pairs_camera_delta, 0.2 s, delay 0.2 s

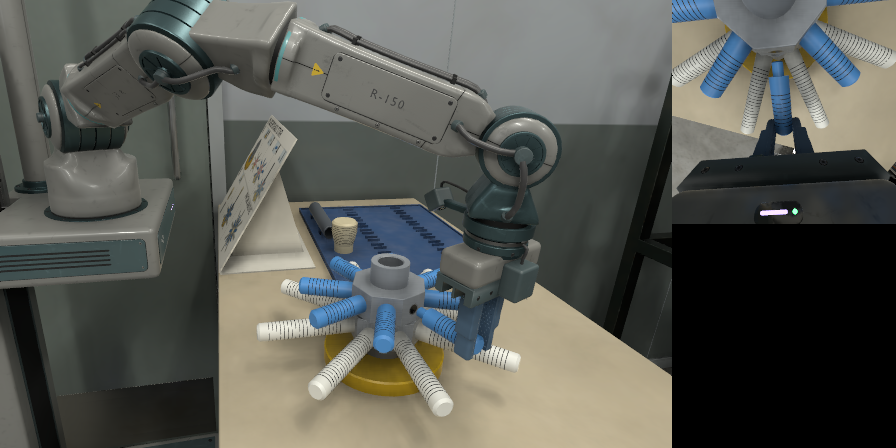R 156 134 508, -6 93 36, 80 -17 57, 22. Base. Camera 391, 4 -94 -33

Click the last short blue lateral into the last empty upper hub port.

position x=-1 y=+0 z=+2 rotation rx=+0.1 ry=+0.1 rz=+0.1 grip=-22 | base forward=+0 left=+0 turn_left=+0.0
